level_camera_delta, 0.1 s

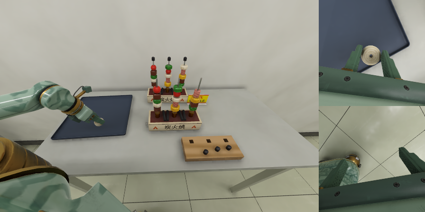R 505 679 -76, 0 100 0, 87 0 -50, 110. L -294 393 340, 23 92 31, 81 -1 -59, 41. Base. Head 30 42. Camera 1276, 0 67 74, 100 0 0

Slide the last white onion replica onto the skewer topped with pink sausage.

R500500500 L528452507500494500495 B500500500
